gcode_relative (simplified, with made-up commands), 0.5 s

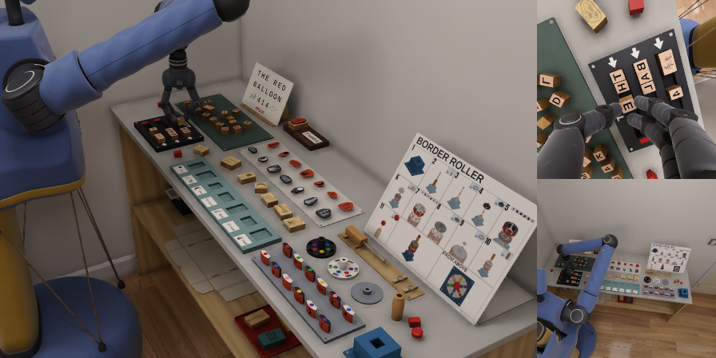R 514 125 62, -3 -1 -100, -97 24 2, 13, tips 0 -19 175, 15 21 178, -15 12 176. Base. Camera 147 -1937 1065, 27 81 -52, 95 -32 0

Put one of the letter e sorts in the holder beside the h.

G91 G1 X-0.3 Y-0.4 Z-8.8 A-0.2 B0.1 C0.0 S0.0
